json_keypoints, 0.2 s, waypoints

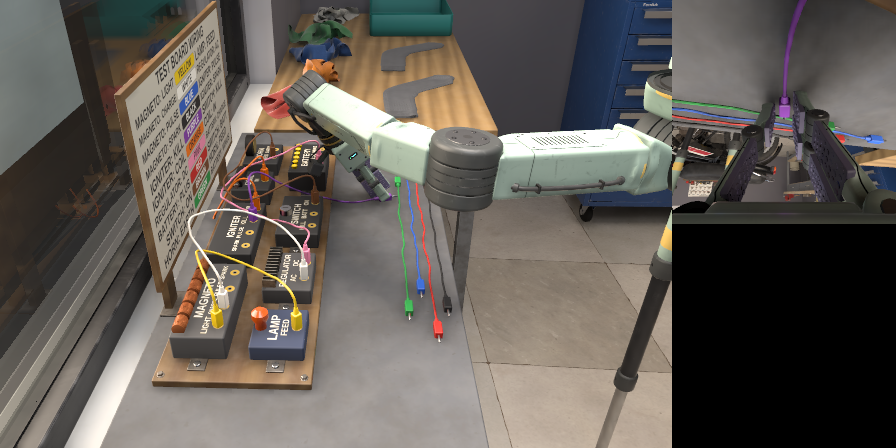R 668 -201 27, -52 -17 -84, 30 -95 0, 18. Base. Camera 697 854 594, 5 -85 -52, -100 -4 -2
{"arm": {"points": [730.3, -180.9, 127.4, 662.2, -182.9, 26.9, 673.6, -219.2, 27.0]}, "base": [0.0, 0.0, 0.000]}

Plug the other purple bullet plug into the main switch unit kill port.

{"arm": {"points": [730.3, -181.1, 126.7, 664.8, -191.6, 26.2, 670.8, -210.7, 26.3]}}
